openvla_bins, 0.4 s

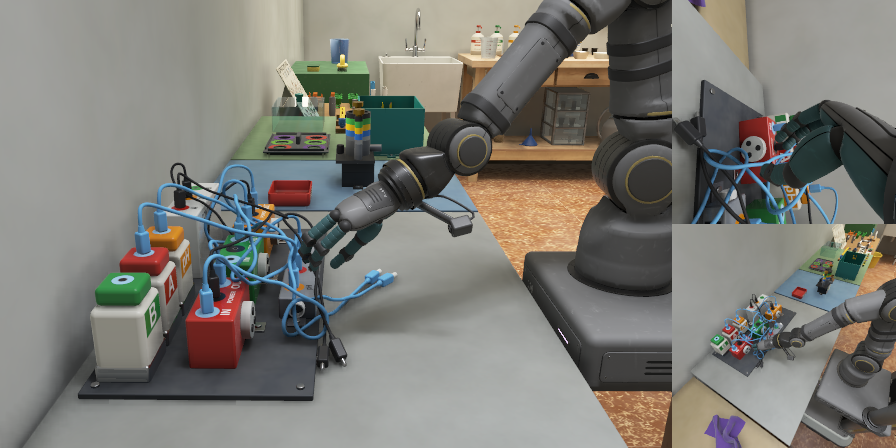R -13 45 775, -54 73 42, -66 -5 -75, 29, tips 13 18 104, 18 60 105, 3 60 105. Base. Camera 415, 0 -94 -33

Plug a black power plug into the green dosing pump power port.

140 165 124 100 163 99 93 128 128 128 128 128 128 128 128 128 128 128 128
